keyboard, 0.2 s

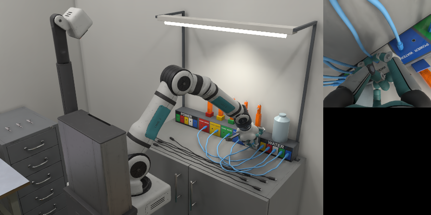R 430 823 1449, 38 82 43, 55 -58 61, 39, tips 0 28 100, 7 -14 143, 16 22 108, -16 22 108, -10 -18 145. Base. Camera 875, -1 39 92, 100 3 0

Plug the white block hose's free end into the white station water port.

> d2 r1 w2
